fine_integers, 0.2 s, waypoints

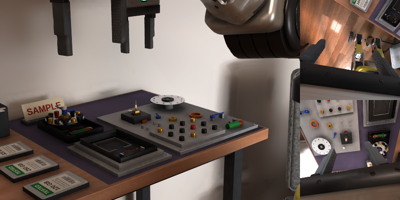R 495 -106 1058, -1 0 -100, 16 99 0, 69. L 298 271 1142, 0 0 -100, 0 -100 0, 110. Base. Camera -190 824 1266, 55 -79 -28, -82 -57 -1
49510,-10642,105788,-2494,-31242,-49,6853,29836,27120,114199,31401,-23,-3,11000,0,0,0

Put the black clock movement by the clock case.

51391,-12482,101488,-3184,-31268,-46,6853,29838,27121,114195,31404,-23,-9,11000,-12,5,0
